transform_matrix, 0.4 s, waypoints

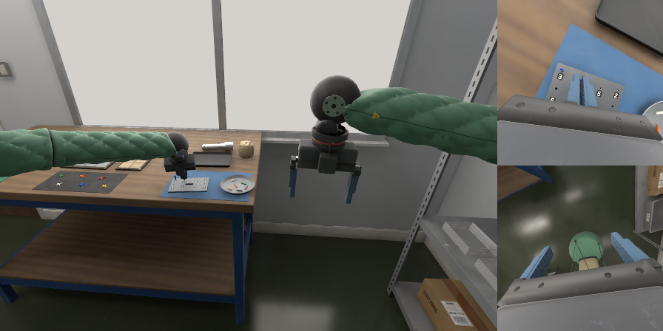R 640 -50 230, 0 0 -100, 0 -100 0, 110. L 969 445 32, 47 17 -87, 35 -94 0, 4. Camera 154 20 551, 87 17 -47, 19 -98 0
right matrix: 1.000 0.000 -0.002 0.640 0.000 -1.000 -0.003 -0.050 -0.002 0.003 -1.000 0.230; gripper: 0.110
left matrix: 0.811 0.350 0.468 0.969 0.304 -0.937 0.174 0.445 0.499 0.001 -0.866 0.032; gripper: 0.004

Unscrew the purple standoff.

right matrix: 1.000 0.000 -0.003 0.639 0.000 -1.000 -0.003 -0.049 -0.003 0.003 -1.000 0.230
left matrix: 0.303 0.937 0.171 0.972 0.809 -0.348 0.473 0.443 0.503 -0.005 -0.864 0.032; gripper: 0.000
